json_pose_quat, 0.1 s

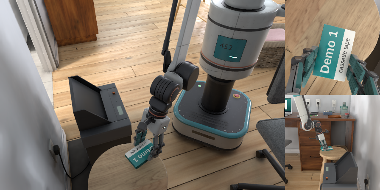R 691 -170 515, 28 -12 -95, -43 -90 -1, 69. Camera 1101 19 1181, -67 -33 -67, -43 90 -1
{"arm": {"position": [0.691, -0.170, 0.515], "rotation": [0.028, 0.964, -0.217, 0.152], "gripper": 0.069}}

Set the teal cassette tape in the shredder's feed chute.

{"arm": {"position": [0.691, -0.171, 0.554], "rotation": [0.028, 0.964, -0.217, 0.153], "gripper": 0.066}}
